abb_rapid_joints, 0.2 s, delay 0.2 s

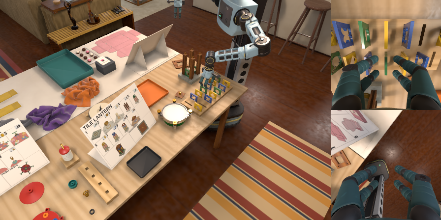R joints 99 82 -87 124 -82 99 -29, 379 -319 275, 1 0 -100, -31 -95 0, 36, tips 19 -26 131, 19 26 131, -19 26 131, -19 -25 131. L joints 66 86 -85 111 -99 73 57, 388 404 99, 0 0 -100, 86 51 0, 30, tips 19 23 131, 19 -23 131, -19 -23 131, -19 23 131. Torso joints 743. Base. Camera 979 1539 1157, -17 -67 -72, -97 26 -1
T_ROB_R: MoveAbsJ [99.2,81.7,-87.1,123.9,-82.3,98.7,-29.4], vmax, fine, tool0;
T_ROB_R: g_MoveTo 36.1;
T_ROB_R: Set_thumb [18.6,-26.0,131.2];
T_ROB_R: Set_index [18.6,26.3,131.3];
T_ROB_R: Set_middle [-18.6,25.9,131.1];
T_ROB_R: Set_ring [-18.6,-25.5,130.8];
T_ROB_L: MoveAbsJ [65.6,85.8,-84.7,110.9,-98.5,73.0,57.0], vmax, fine, tool0;
T_ROB_L: g_MoveTo 30.3;
T_ROB_L: Set_thumb [18.6,23.3,131.4];
T_ROB_L: Set_index [18.6,-23.3,130.9];
T_ROB_L: Set_middle [-18.6,-23.0,131.0];
T_ROB_L: Set_ring [-18.6,23.5,131.0];
Set_torso [743.0];
Set_base [0.0,0.0,0.0];

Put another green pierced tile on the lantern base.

T_ROB_R: g_MoveTo 36.3;
T_ROB_R: Set_thumb [18.6,-26.4,131.0];
T_ROB_R: Set_index [18.6,26.5,130.8];
T_ROB_R: Set_middle [-18.6,25.2,130.9];
T_ROB_R: Set_ring [-18.6,-25.7,130.8];
T_ROB_L: MoveAbsJ [65.1,85.5,-85.1,110.6,-99.1,72.2,57.3], vmax, fine, tool0;
T_ROB_L: g_MoveTo 30.7;
T_ROB_L: Set_thumb [18.6,24.0,131.3];
T_ROB_L: Set_index [18.6,-22.8,131.0];
T_ROB_L: Set_middle [-18.6,-23.3,131.1];
T_ROB_L: Set_ring [-18.6,23.8,131.1];
